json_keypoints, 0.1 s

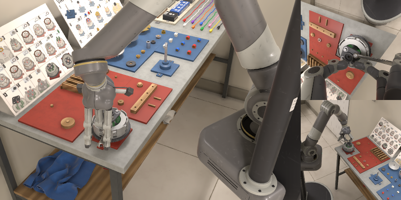R 445 303 122, 29 -25 -92, -68 63 -38, 15, tips 0 -20 158, 30 124 158, 0 18 160, -30 124 157. Base. Camera -365 689 862, 65 -45 -61, -57 -82 1
{"arm": {"points": [410.3, 333.0, 232.9, 456.2, 291.8, 128.5, 432.8, 313.6, 115.3], "thumb": [0.0, -20.1, 157.7], "index": [30.3, 123.7, 157.9], "middle": [0.0, 17.8, 160.0], "ring": [-30.3, 124.4, 157.3]}, "base": [0.0, 0.0, 0.000]}

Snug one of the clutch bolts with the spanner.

{"arm": {"points": [434.3, 340.9, 233.8, 460.5, 285.3, 129.4, 448.1, 314.9, 116.2], "thumb": [0.0, -20.5, 157.8], "index": [30.3, 127.7, 152.9], "middle": [0.0, 17.9, 159.9], "ring": [-30.3, 124.4, 157.4]}}
